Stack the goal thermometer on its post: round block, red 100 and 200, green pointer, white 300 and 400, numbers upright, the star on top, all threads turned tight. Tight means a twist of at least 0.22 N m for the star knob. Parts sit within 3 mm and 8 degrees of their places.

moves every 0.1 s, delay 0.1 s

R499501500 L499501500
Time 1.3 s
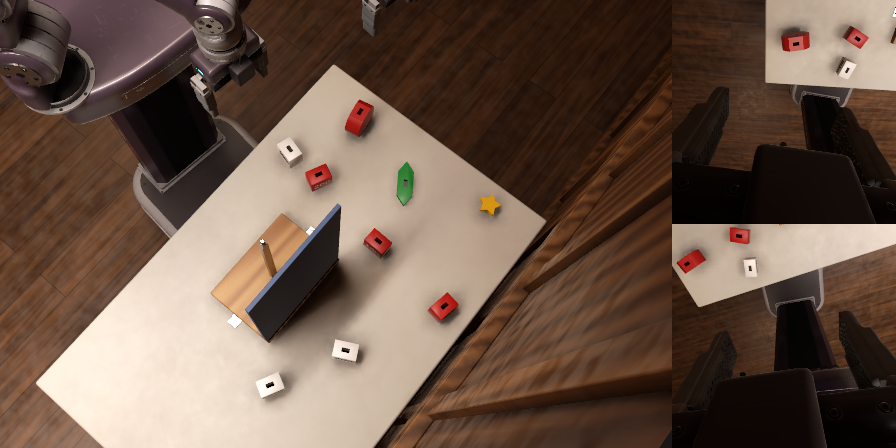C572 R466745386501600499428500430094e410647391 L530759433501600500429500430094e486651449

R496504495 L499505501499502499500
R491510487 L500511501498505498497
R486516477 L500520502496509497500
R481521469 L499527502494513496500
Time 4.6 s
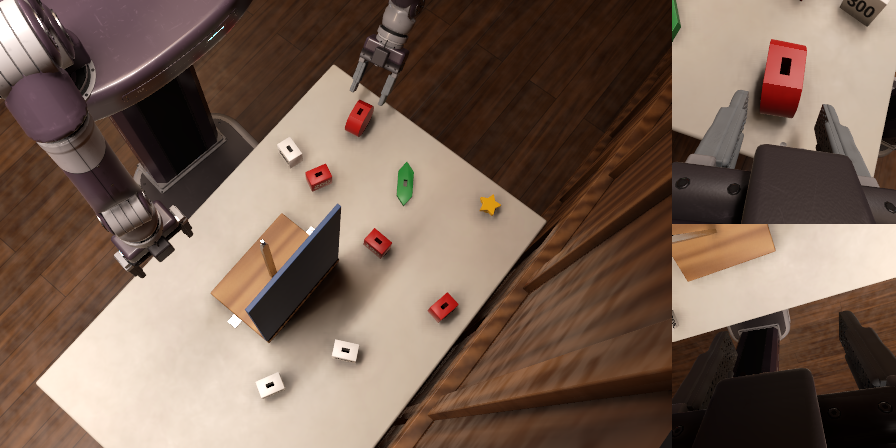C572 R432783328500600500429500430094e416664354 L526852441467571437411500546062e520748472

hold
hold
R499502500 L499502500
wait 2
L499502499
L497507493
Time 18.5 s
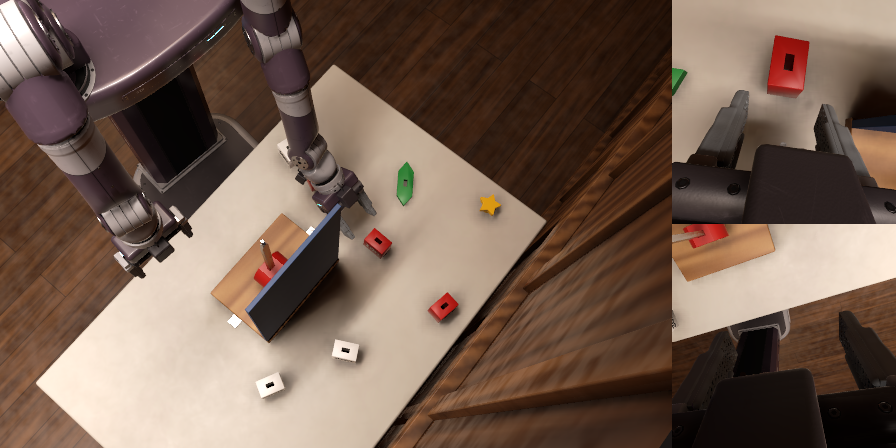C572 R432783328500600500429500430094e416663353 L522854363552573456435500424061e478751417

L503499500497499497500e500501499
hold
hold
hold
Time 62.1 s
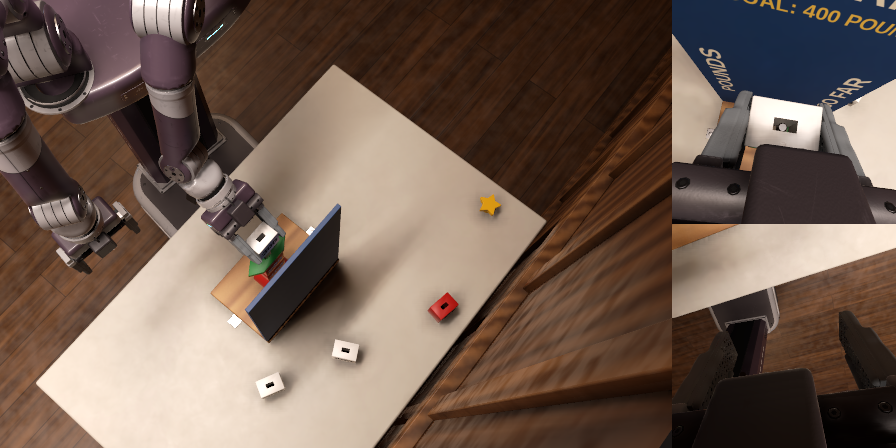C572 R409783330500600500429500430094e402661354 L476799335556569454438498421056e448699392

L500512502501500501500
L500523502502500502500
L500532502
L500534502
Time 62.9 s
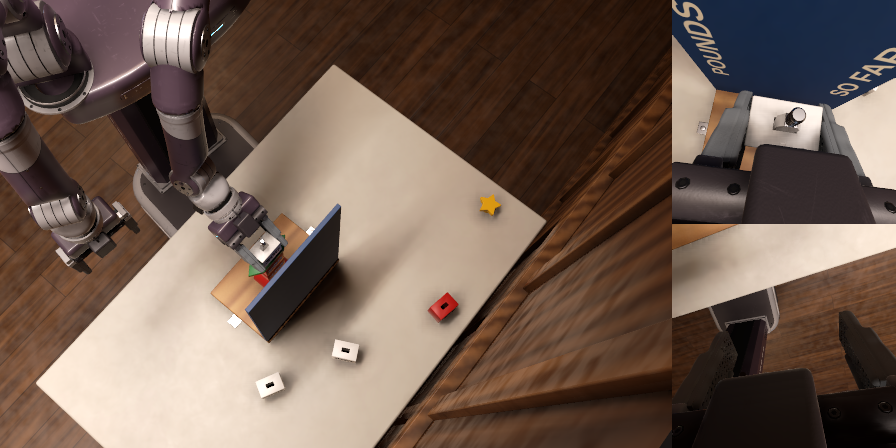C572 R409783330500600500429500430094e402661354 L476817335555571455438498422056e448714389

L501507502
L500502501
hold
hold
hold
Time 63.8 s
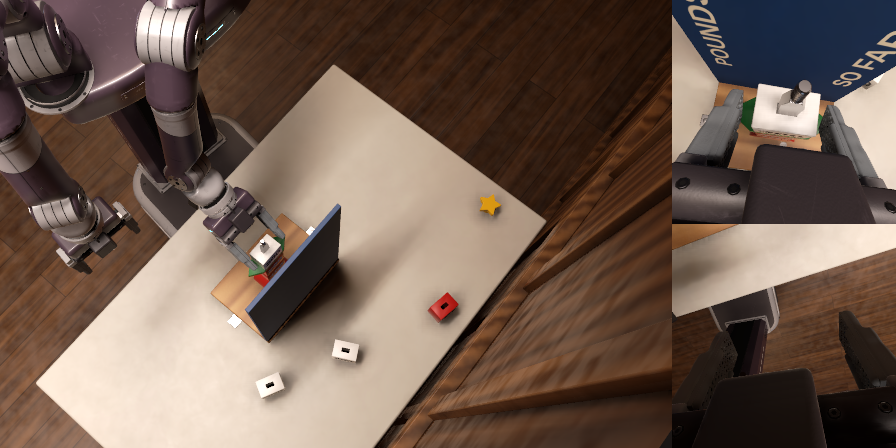C572 R409783330500600500429500430094e402661354 L471812339554572455437499423071e445708391

L484474535507507506500
L497484542509509508500
L513498546509510508500
L524508548509509508500
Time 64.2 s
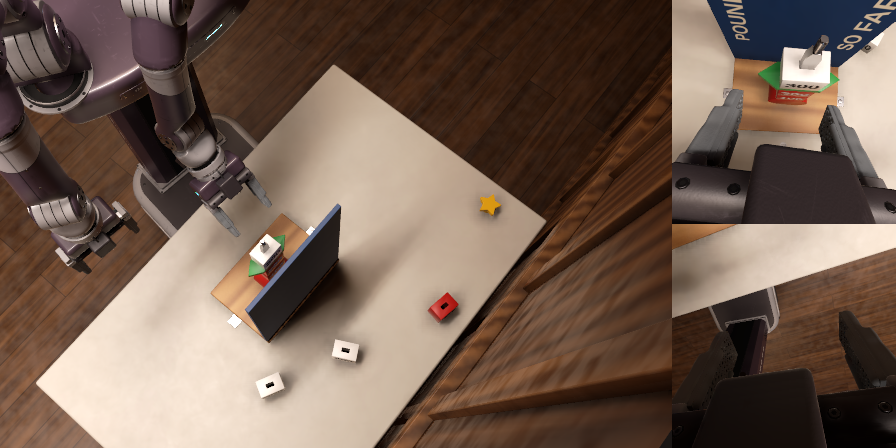C572 R409783330500600500429500430094e402661354 L468804355541581457428500431071e448693399

L529514549509509507500
L530515548508508506500
L530515547507508505500e537502525
L530514547505509504500
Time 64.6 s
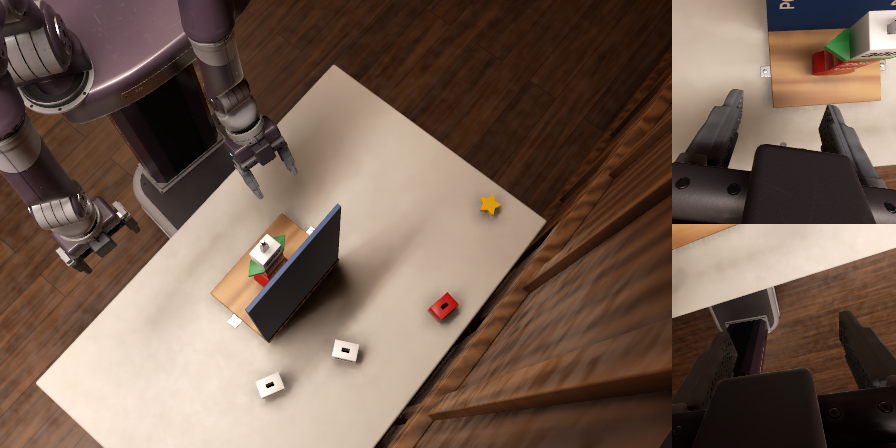C572 R409783330500600500429500430094e402662354 L480810375528588462420500441071e463692408

L531514547503509502500
L530513545501509500500
L530514544499510499500e546511516
L531513543497510498500e554514520
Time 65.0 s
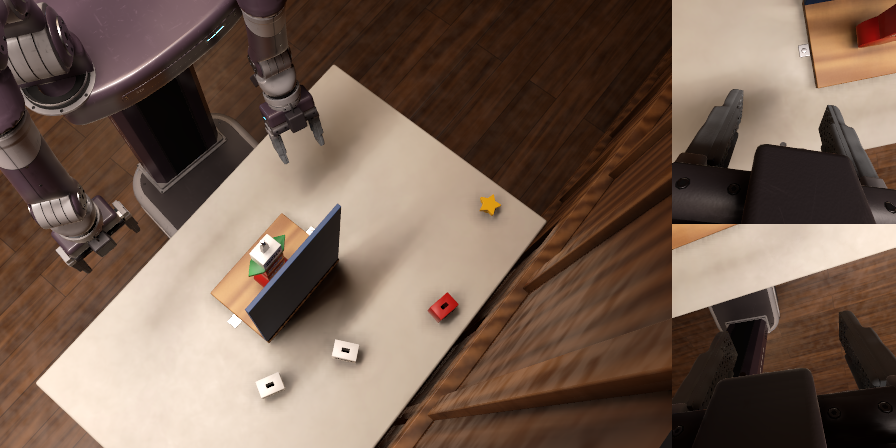C572 R409783330500600500429500430094e402662355 L493816394521589461412500453071e480696419

L531513542495510498500e561518531
Re500500500 L531513542493510497500e561522548
L531512541490510496500
Re502496493 L531511540488510496500e528514542
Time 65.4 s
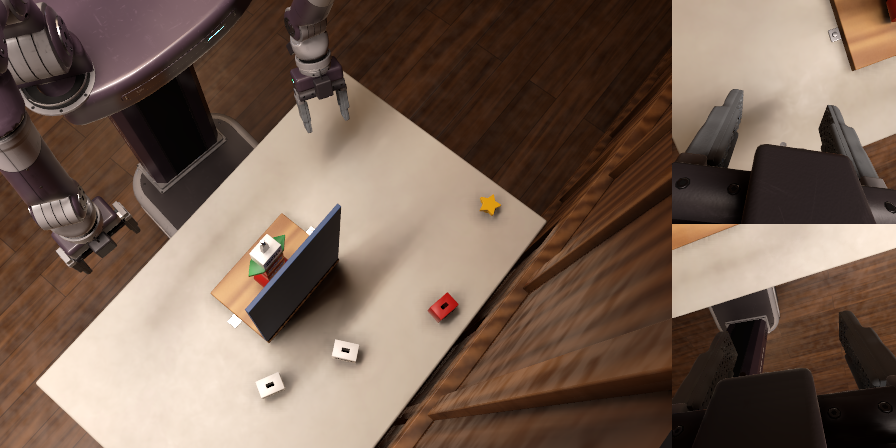C572 R409783330500600500429500430094e402662355 L506820412518584449406499466071e505704438

L531511540488510496500e535523579
Re501499498 L530511540487510497500
L523510534489508498500
L518506525493506498500
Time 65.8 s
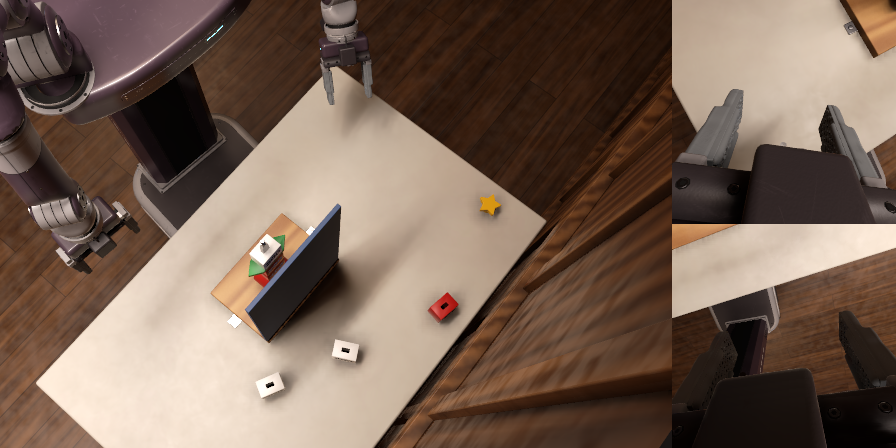C572 R409783330500600500429500430094e402661353 L517824428513574434402499480071e516714468

L511505516496504499500
L507503510498502499500
hold
hold
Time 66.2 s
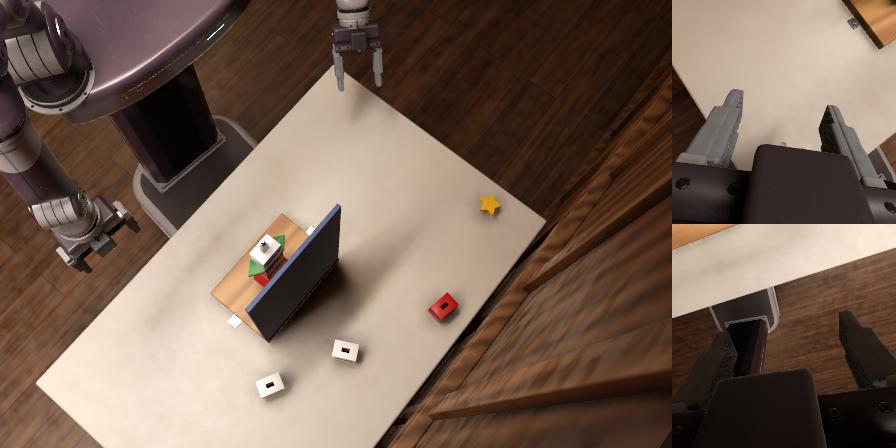C572 R409783330500600500429500430094e402661353 L521826433511571430401500484071e517717475

L500501500
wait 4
L500501499
hold
hold
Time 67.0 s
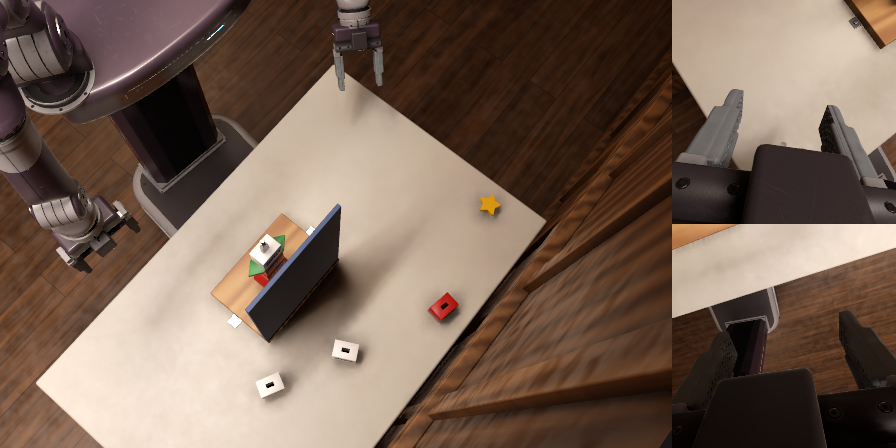C572 R409783330500600500429500430094e402661353 L521826433512571431401500484071e517717475

L499501500
hold
B502498501
B507492502
B515483505
B523474508
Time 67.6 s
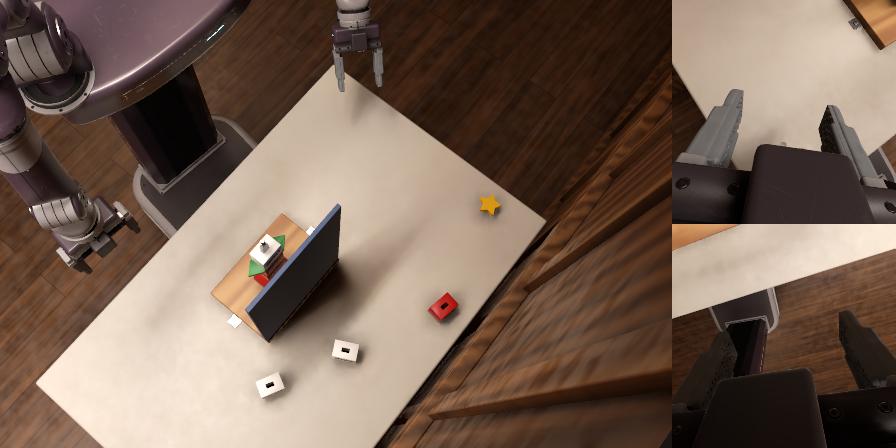C572 R409783328500600499429500430094e403661349 L521826431512571430401500483071e516717471

B530466511
B536460512
B541455514
B545452515
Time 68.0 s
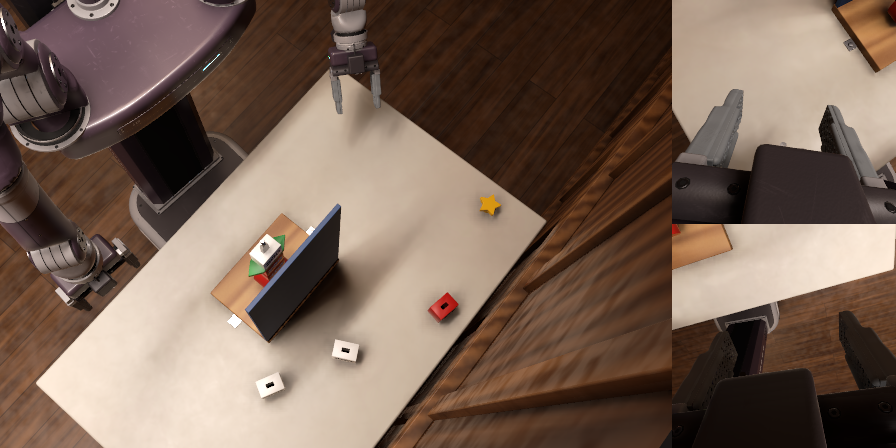C572 R411783308500600499431500427094e404661327 L519826414514571431402500480071e514717453

B546450515
B546450515
B544451515
B541455514
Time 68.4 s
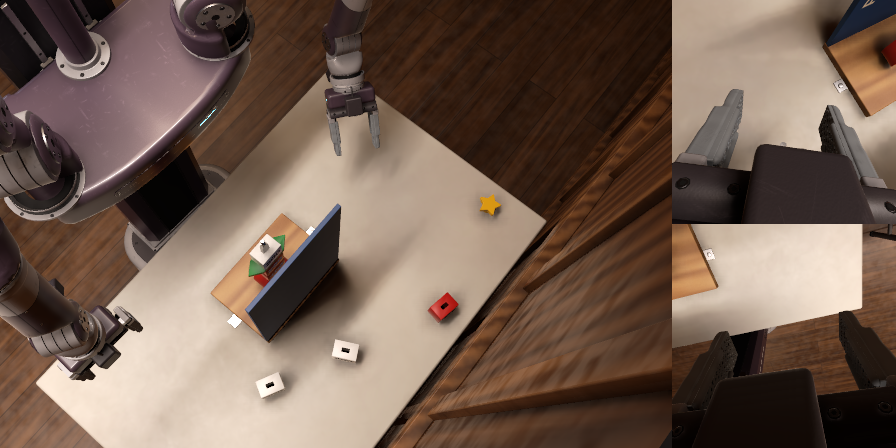C572 R416783279500600500435500424094e408661298 L519826390517571432403500476071e512717429

B537460513
B531466511
B524473508
B516482505
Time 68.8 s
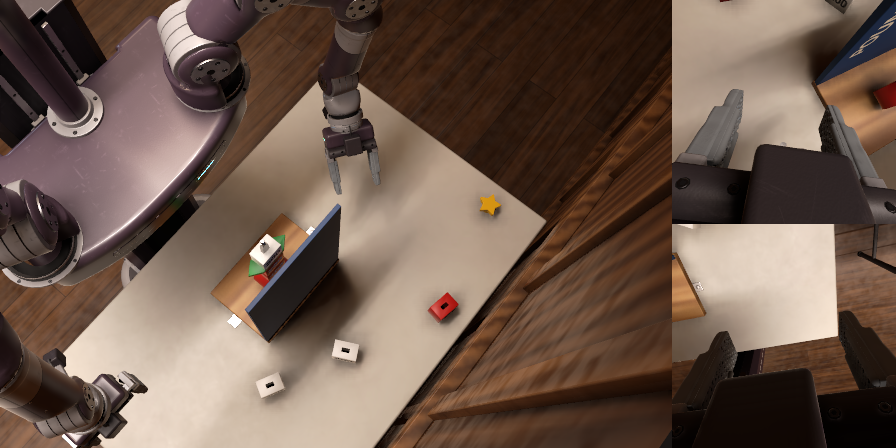C572 R421783257500600500437500422094e411661278 L519826372520571433404500472071e511717412

B508491503
hold
hold
hold
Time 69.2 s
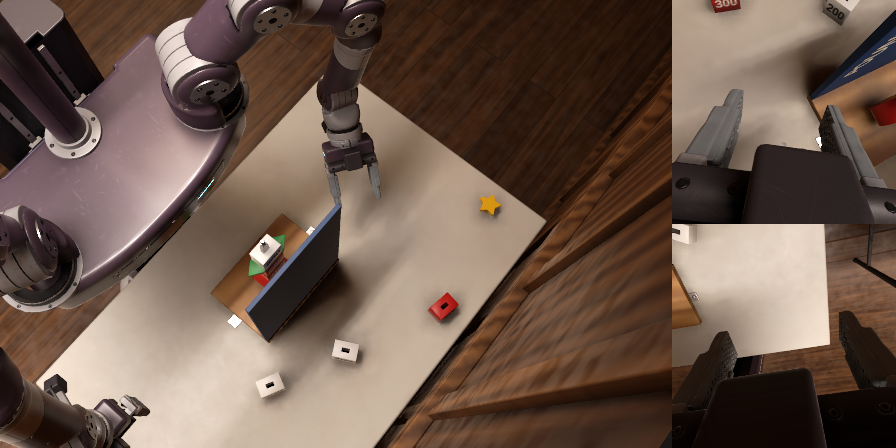C572 R421783253500600500438500422094e412661275 L519826369520571433404500472071e510717410

hold
hold
hold
hold
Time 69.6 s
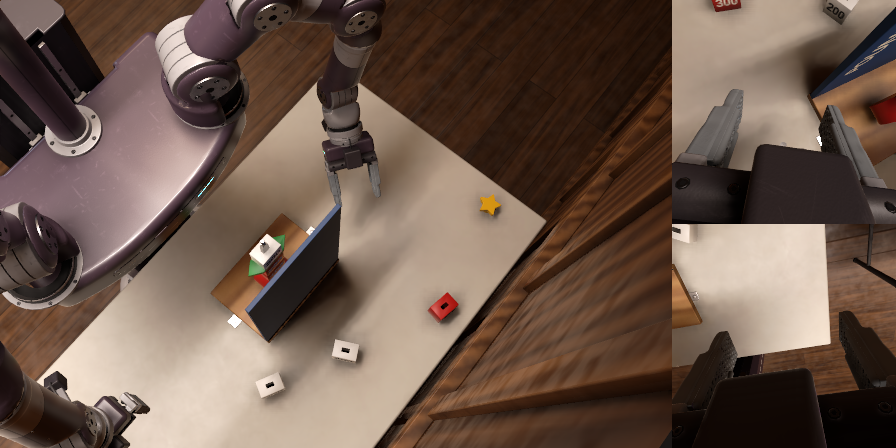C572 R421783253500600500438500422094e412661275 L519826369520571433404500472071e511717410

hold
R500504500 L500504500
R500510500e500509500 L500510500e500508500
R499518500e500517500 L499518500e500516500
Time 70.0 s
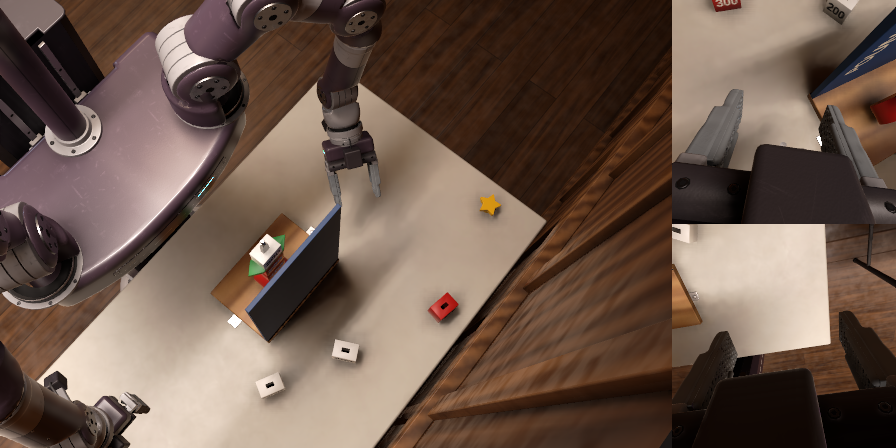C572 R421784253500600500438500422094e412663275 L520827369520571433404500472071e511719410

R499525500e500523499 L499525500e500523500
R499526500e501524498 L499526500e500525500
R500525500e500523499 L500525500e500523500
R500523500e500521501 L500523500e500521500
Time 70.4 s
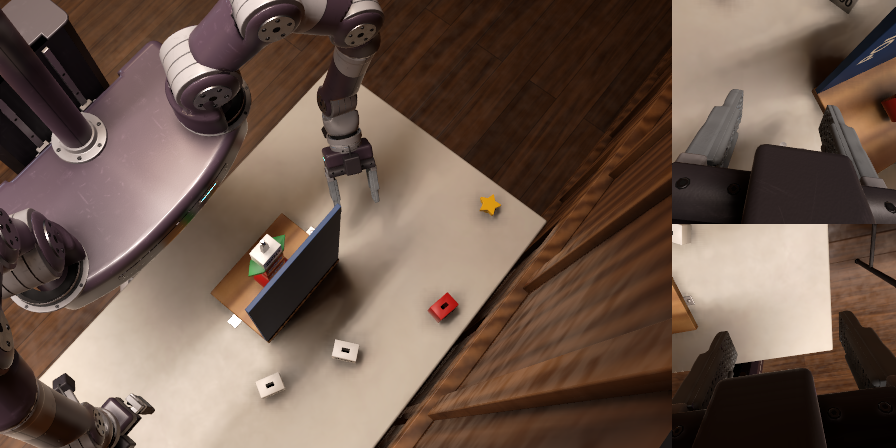C572 R421794253500600500438500422094e412672274 L519836369520571432404500472071e511729410

R500523500e500522501 L500523500e500521500
R499522500e499521502 L500522500e500520500
R499521500e499520503 L500521500e500519500
R500517500e498517506 L500516500e499514500
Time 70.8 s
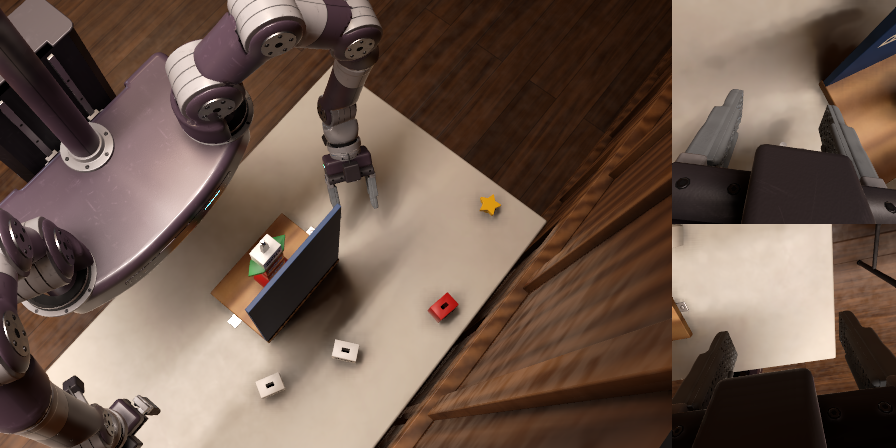C572 R421803253500600500438500422094e412682274 L519846369520571433404500472071e511738410

R500509501 L500509500
L499503500
R499501500
hold
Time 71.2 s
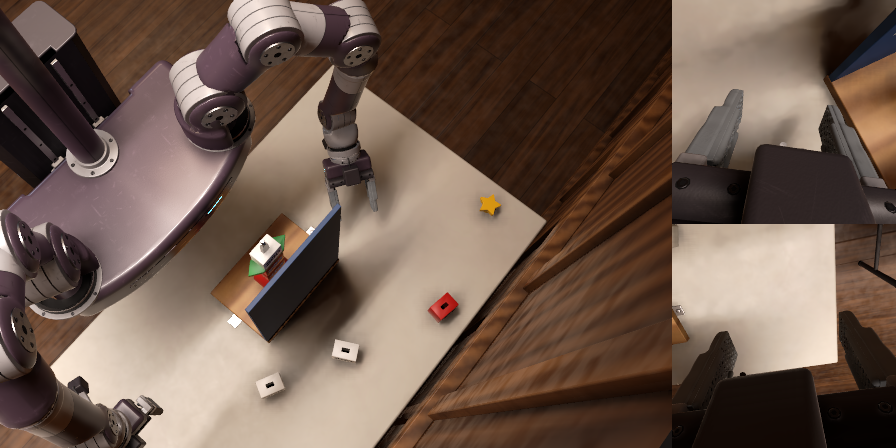C572 R421806253500600500438500422094e412684275 L519849369520571433404500472071e511740410

hold
R502503500500496500500
R505505501500491500500
R508507502500486500500
